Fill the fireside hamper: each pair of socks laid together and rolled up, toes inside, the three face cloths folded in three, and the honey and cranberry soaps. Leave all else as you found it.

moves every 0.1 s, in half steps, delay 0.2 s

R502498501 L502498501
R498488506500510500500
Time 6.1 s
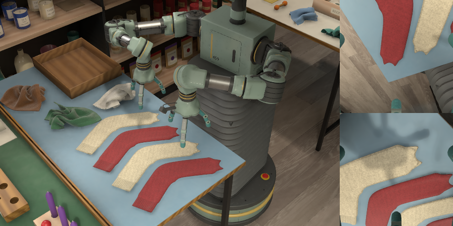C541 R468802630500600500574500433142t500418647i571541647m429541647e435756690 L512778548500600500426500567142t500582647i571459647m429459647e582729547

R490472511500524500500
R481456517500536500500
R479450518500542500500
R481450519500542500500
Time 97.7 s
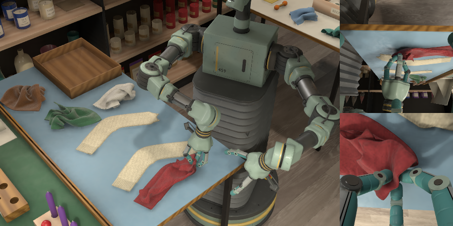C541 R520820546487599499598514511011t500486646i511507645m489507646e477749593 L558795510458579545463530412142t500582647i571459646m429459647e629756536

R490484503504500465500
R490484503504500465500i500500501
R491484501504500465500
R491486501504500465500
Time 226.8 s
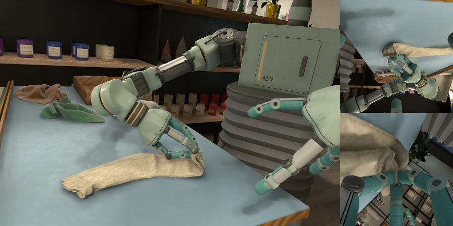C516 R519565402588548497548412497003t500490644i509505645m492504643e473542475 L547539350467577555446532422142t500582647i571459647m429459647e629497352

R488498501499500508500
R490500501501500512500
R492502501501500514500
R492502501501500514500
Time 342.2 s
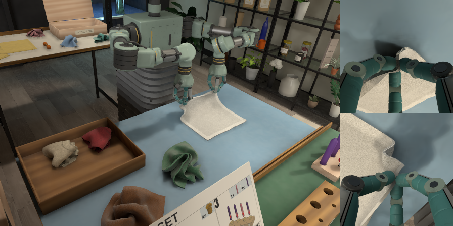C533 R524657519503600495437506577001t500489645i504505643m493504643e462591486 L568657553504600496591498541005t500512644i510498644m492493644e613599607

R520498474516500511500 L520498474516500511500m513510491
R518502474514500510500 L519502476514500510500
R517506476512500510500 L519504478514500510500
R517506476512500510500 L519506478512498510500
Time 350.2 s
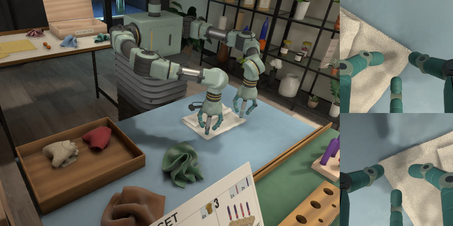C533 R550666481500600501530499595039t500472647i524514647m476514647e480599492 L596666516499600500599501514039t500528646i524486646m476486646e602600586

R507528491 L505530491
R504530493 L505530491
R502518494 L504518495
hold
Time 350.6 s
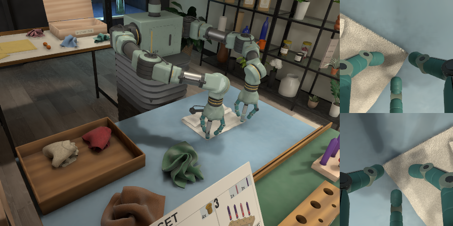C533 R552671478500600500539500592039t500472647i524514647m476514647e483602493 L598671513499600500599501512039t500528646i524486646m476486646e600602584

L499498504
hold
hold
hold
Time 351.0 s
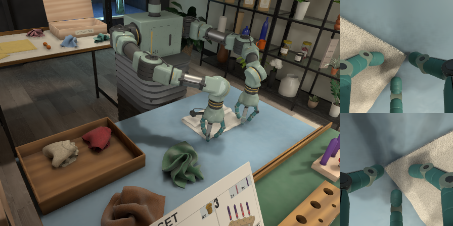C533 R552673478500600500539500592039t500472647i524514647m476514647e484604494 L598673513500600500599500512039t500528646i524486646m476486646e599604583

hold
L498498501
R499502504 L498500501
R499504504 L498504501
R498506501 L498504501
R498504501 L498504501
R498506501i500501500 L499504502
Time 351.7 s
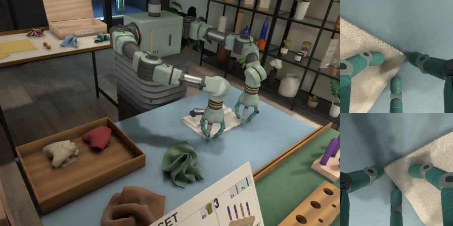C533 R552673478500600500539500592039t500472647i524513647m476514647e484604494 L598673513500600500599500512039t500528646i524486646m476486646e599604583

hold
L499502502i501500501
hold
hold
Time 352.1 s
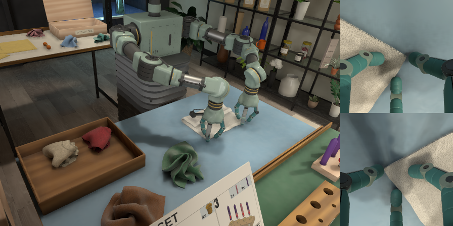C533 R552674478500600500539500592039t500472647i524513646m476514647e484605494 L598674513499600500599501512039t500528646i524486646m476486646e599605583

Rt500504499i498499500m504498499 L499504502t500498499i498501499m503502499
Rt500510497i490495497m511494496 Lt500491497i490506496m511506496
Rt500515494i483491493m518490492 L499502502t500486495i483510493m518510492
Rt500513494i484491493m516491492 Lt500486494i482510492m518511491
Rt500511495i487492493m513492493 L499498502t500489496i487508494m513508494
Rt500506498i493496497m507496497 L498498501t500493498i491505496m508505497
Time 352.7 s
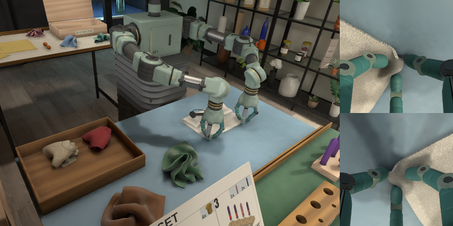C533 R552674478500600501539500592020t500481644i516510643m485509643e484605494 L598674513499600500599501512021t500520644i516491643m485491643e599605583

R497498503t500504500i496498499m505498499 L497500503i493503498m506503498
R498500501t500502501i498499501m503499500 L497502503t500497500i495502499m505502499
R498504501t500500501i500500502m500500501 L498504501t500499501i498501500m502500500
R498506501t500500501i502501502m499501502 Lt500500501i500499501m500499501
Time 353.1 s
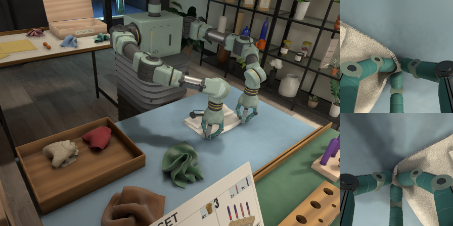C533 R552675478500600500539500592007t500487643i510506641m491505641e484605494 L598675513500600500599500512007t500513642i510495641m491495641e599605583

Rt500499501i503502502m498501502 Lt500501501i502499502m498498502
Rt500498502i504502503m498502502 Lt500501501i503498502m497498502
Rm498501501 Lt500500501i501499501m500499501
Rt500496502i505503504m497502502
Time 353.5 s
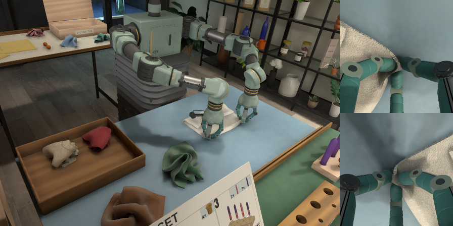C533 R552675478500600500539500592009t500486644i510506642m489506644e484605494 L598675513500600499599500512009t500515644i510495642m490495643e599605583

R499504502t500498501i504502503m499500501 Lt500495498i496502499m506503497
Rt500504499i497498499m507496497 Lt500490496i489506495m513507493
Rt500510496i490494495m514492492 L497504503t500488494i487507493m514508491
Rt500512494i487493493m516491490
R497504503t500512494i487493493m515491491 Li487507493m513507492
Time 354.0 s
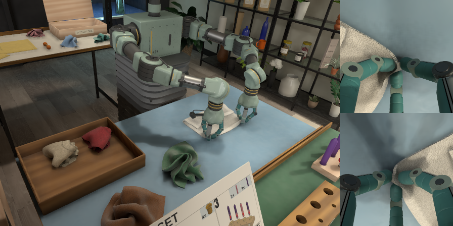C533 R552675477500600500539500592010t500486645i510506643m488506645e484605494 L598675513500600499599500512007t500513644i510495642m490495643e599605583

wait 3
L499502502
hold
hold
Lt500489495
hold
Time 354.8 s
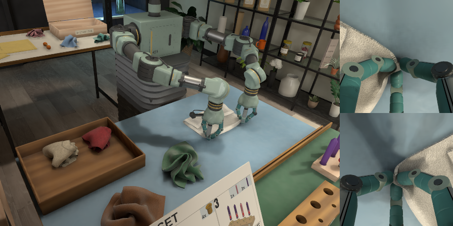C533 R552675478500600500539500592005t500488644i509505642m491505644e484605494 L599675513500600500599500512006t500512644i509495643m491495643e599605583

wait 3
R497492503 L496492505i486508493m514508492
R496480505 L494480507
R496468507m515491490 L492468506t500489494i486508492
R493462510i487493492 L492462508501500498500t500488494
R489462516498502499500t500512494 L490462514499500498500
R487464517495502496500 L486464519495500495500
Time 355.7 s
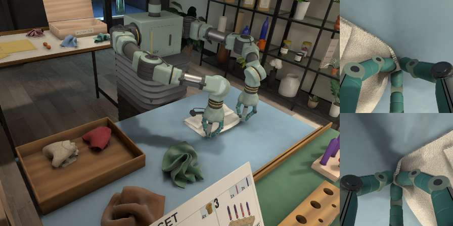C533 R552672478500600500538500592005t500488644i509505643m491505644e483603493 L598672513500600500599500512005t500512645i509495643m491496644e600604584

R484468518493500496500 L486466521493500496500i485508491m515508490
R484468520493500494500 L484468520493500496500t500487493
R484468520493500494500 L484468520493500496500
R483468522493500494500 L482468520493500494500
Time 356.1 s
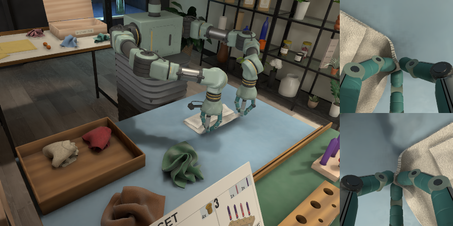C533 R550666481502600497539502592005t500489645i509505643m491505644e480600492 L596666516502600497599498512005t500512645i509495643m491496644e602600587

R480476526491500493500 L481474524491500493500
R477480529490500493500 L478482527490500491500
R475484530488500492500 L477486531488500490500
R474484532490500491500 L474486532488500490500
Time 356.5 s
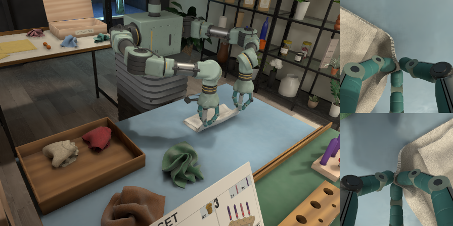C533 R547661485506599492539505592005t500489645i508505643m491505644e474596489 L593661519506599492599495512005t500512645i509495643m491496644e606597592

R476486533490500491500 L476484533490500493500
R475488530490500491500m516491490 L474486532490500493500
R476494533488500492500 L474494532488500490500
R474502532488500490500 L474502532488500490500
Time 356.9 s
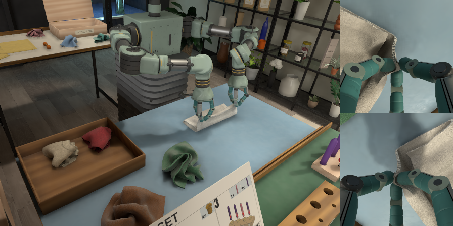C533 R543659490512598485540509591005t500489645i508505643m491505644e468595487 L589658525512598485599490513005t500512645i509495643m491496644e609596598

R474506534486500490500 L474506534488500490500
R472508532486500490500 L474508532488500490500
R474508534486500490500 L474508532486500490500
R474508532488500490500 L474508532486500490500
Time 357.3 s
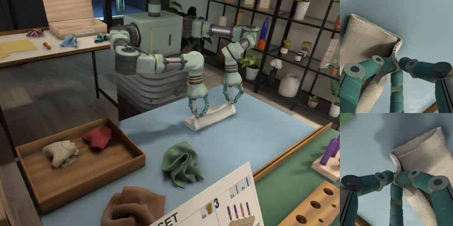C533 R539659495518596477541514590005t500488645i508505643m491505644e463595486 L585659530518596477598485514005t500512645i509495643m491496644e611596603

R477512529490500493500 L479510529488500490500
R481514524490500493500 L481514524490500493500
R484516520491500493500 L484516520491500493500
R486516521491500493500 L484518520491500493500
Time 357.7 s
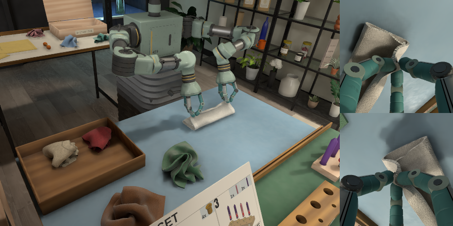C533 R535661500523593470541519589005t500488645i508505643m491505644e460597485 L581661535523592469597480515005t500512645i509495643m491496644e613598606

R484516520491500493500 L484516520491500493500
R484518520491500493500 L484516520491500493500
R487516517493500494500 L487516517493500494500
R490518514495500496500 L490518514495500495500
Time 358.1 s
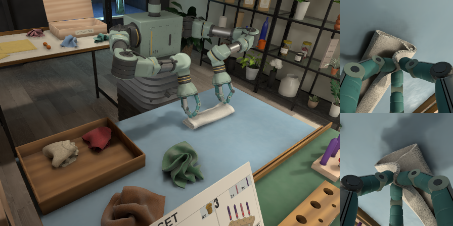C533 R533664504527590464542522588005t500488645i508505642m491505644e460599485 L578664539527589464596478516005t500512645i509495643m491496644e613600607

R492518512495500496500 L490518512495500496500
R491518510495500496500 L491516510
L493510509496500499500
hold
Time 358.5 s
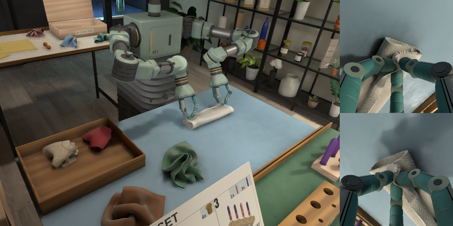C533 R531668506529587461543524587005t500488645i508505642m491505644e461601485 L577668541530587461595475517005t500512645i509495643m491496644e613603606

R499498502
hold
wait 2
R498498501
R495496503501500502500t500509495i490495495m512493492 L497496503502498501500t500490495i489506494m512506493
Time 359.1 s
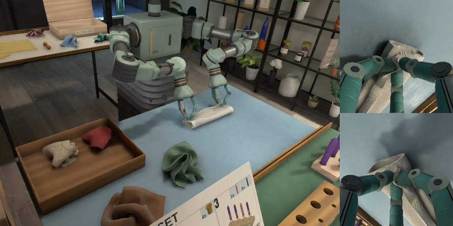C533 R531669507530587460543525587005t500488645i508505642m491505644e461603486 L576669541530587460595475517005t500512645i509495643m491496644e613604607

R495496505t500501499i499500500m503498498 Lt500499498i498501499m502500498
R495494505503498503500t500493501i508505503m494504501 L496496505504500501500t500507501i507496503m493495502
R495496505t500491502i510506504m491505502 L496496505504500501500t500508502i509494504m491493503
R495496505504500501500t500491502i510506504m491505502 L496496505504500501500t500508502i510494504m490493503
R496496507503500503500t500489501i511507502m489507501 L495496505505500504500t500511501i511493502m489493502
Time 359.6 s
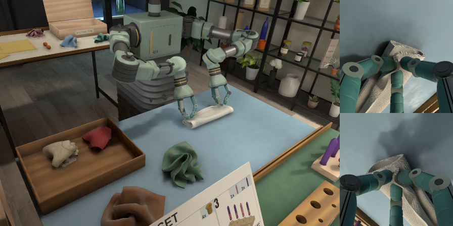C533 R530669507529588462542524587012t500485645i512507644m488507645e461602485 L576669542529588462595476517012t500516645i512493644m488494645e613604606

R493496509507500504500i508504501m492505501 L494496507507500506500t500508500i508496500m492496500
R493496509509500507500i505503500m495503500 L493496509509500507500
R493496509509500507500 L493496510509500507500
R493496509509500507500 L492496508509500507500
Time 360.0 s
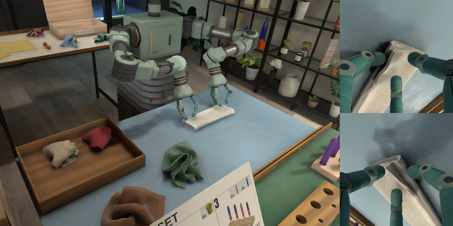C533 R529669508527590465542522588038t500473647i523513647m477514647e460602485 L575669543527590465596477517038t500527647i523487647m477487647e613604606

R493496509509500507500t500499500i501501500m499501500 L492496508509500507500t500501500i501499500m499499500
R491496510512500510500 L490496512510500507500
R490496514514500510500 L490496514514500510500
R487494515515500513500 L489494516515500513500
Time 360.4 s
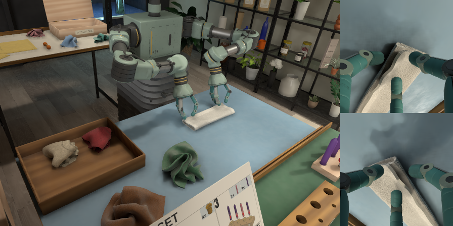C533 R528668509523592470541519589041t500471647i524514647m476514646e460602485 L574669544523593470597480516041t500528647i525486647m475486646e613603606

R487492515514500510500 L489492516513500512500
R490484512510500509500 L490484512510500509500e499484498
R495474509507500504500 L494474507507500504500e499480496
R496468505503500503500e501490498 L495468503505500504500e499476496
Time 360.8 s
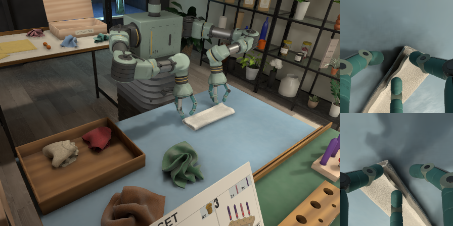C533 R526668512517596477540514591042t500471647i525515647m475515647e460602485 L572668547517596478598485514042t500529647i525486647m475486646e613603607

R497468503503500503500e500476500 L495466503e501490498
R498468501503500503500e501480502 L497468503503500503500e500480500
R499466502503500503500e498470499 L499466504
R497468503 L499468504504500501500
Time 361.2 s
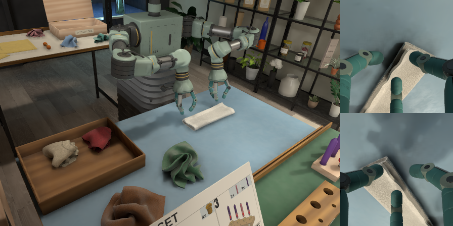C533 R525663513514597481539512591042t500471647i525515647m475515647e459599485 L571663548515597481598488514042t500529647i525486647m475486646e613599607

R497466503504500501500 L498466501503500503500
R497478503 L496478501
L498488501
hold
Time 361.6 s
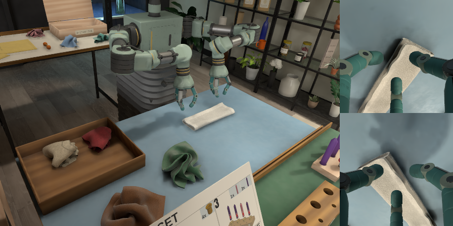C533 R525657513513598483539510591042t500471647i525515647m475515647e459594485 L571657548513598484599489513042t500529647i525486647m475486646e613595607

hold
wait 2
R501502488504488499500t500501500i499499500m501499500 L510502494499512504500t500499500i499500500m501500500
R505506476509476498500 L522508489499524510500
R507510467513468497500 L529512485500532515500
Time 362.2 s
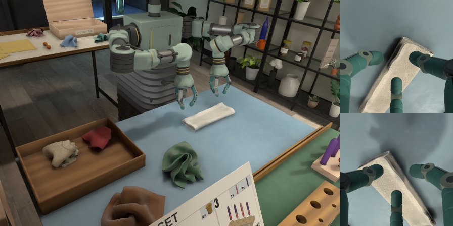C533 R525657513513598484539510591042t500471647i525515647m475515647e459594485 L571657548513598484599489513042t500529647i525486647m475486646e613594607

R509512467514466496500 L529512485500534515500
R509512467514466496500 L527512485500534515500
R507512469514466496500 L530510483498534514500
R507510469514464496500 L528510483498534514500
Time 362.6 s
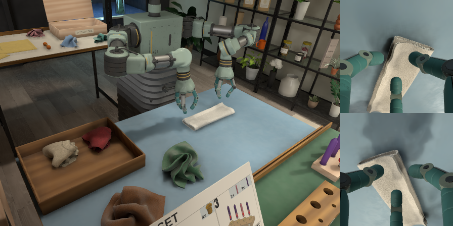C533 R527659508517598494521502598040t500472647i524514647m476514646e453597484 L576659545501598483600498494040t500528647i524486647m476486646e615597612

R507512469514464496500 L530510483498534514500
R509510467514466496500 L527510485500534515500
R509512469512468495500 L527514485500532515500
R508522479507478496500 L517524490500522508500
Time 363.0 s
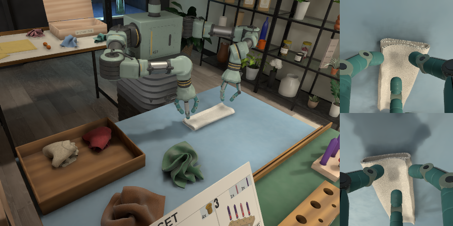C533 R529662502519598507499493600039t500472647i524514647m476514646e449600484 L581661542488598483596507473040t500528647i524486647m476486646e616600616

R504534493 L505534495
R504540501 L496540499
R501540504500500500500 L494540498
R501526502 L496526499
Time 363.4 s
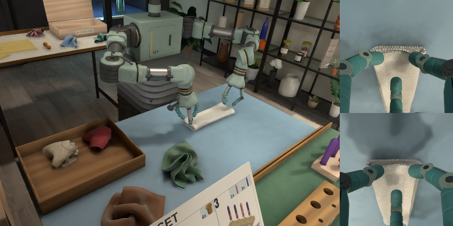C533 R530666499519597514486488598039t500472647i524514647m476514646e448603484 L584666540481597485591512461040t500528647i524486647m476486646e616603616

R499512502
hold
hold
hold
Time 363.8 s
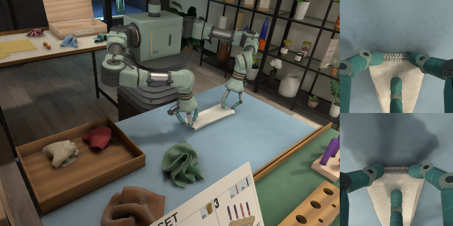C533 R531671499519597514486488598039t500472647i524514647m476514646e449607484 L583671540481597485591511461040t500528647i524486647m476486646e616606615

hold
hold
R499496502
hold
hold
R498502501 L501504504499500502500
R496508501 L502510507499502502500
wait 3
